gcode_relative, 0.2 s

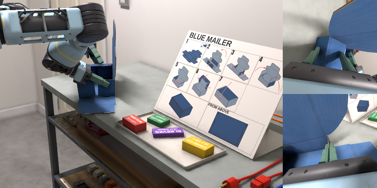R 507 -100 57, 80 -35 -49, -40 -91 0, 2. L 572 88 76, 20 -69 -69, -30 -72 63, 66. Base. Camera -31 -1264 486, 48 81 -35, 86 -51 0

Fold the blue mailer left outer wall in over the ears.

T1 G91 G1 X0.0 Y0.0 Z0.0 A0.0 B0.0 C0.0 S0.0
T2 G91 G1 X-0.4 Y-3.2 Z-2.9 A6.6 B-3.0 C-0.1 S63.6
